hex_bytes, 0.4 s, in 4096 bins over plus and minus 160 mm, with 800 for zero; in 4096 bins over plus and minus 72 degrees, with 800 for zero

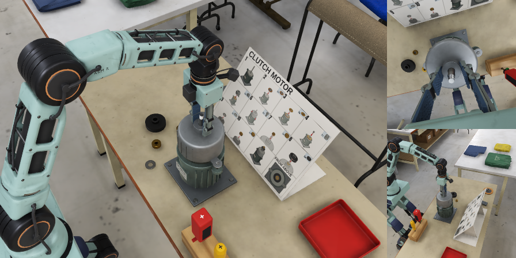R 23 861 699, -1 100 0, 54 1 -84, 43. Base. Camera 1130, 0 79 62, 100 0 0

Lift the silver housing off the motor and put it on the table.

8027FD3E7800800800C42800800800
